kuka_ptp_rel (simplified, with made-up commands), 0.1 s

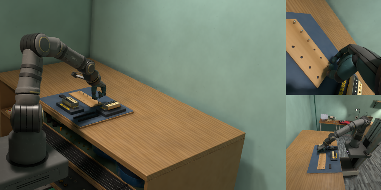R joints -58 28 -41 102 22 21 -1, 530 202 36, 0 0 -100, 99 17 -1, 2, tips 15 29 90, 15 50 92, 5 37 62. Torso joints 457. Base. Camera -619 -1243 843, 65 66 -38, 73 -67 10

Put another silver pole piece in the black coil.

PTP_REL {A1 0.46, A2 0.41, A3 0.62, A4 0.17, A5 0.36, A6 -0.66, A7 -0.27}
GRIP(1.8)
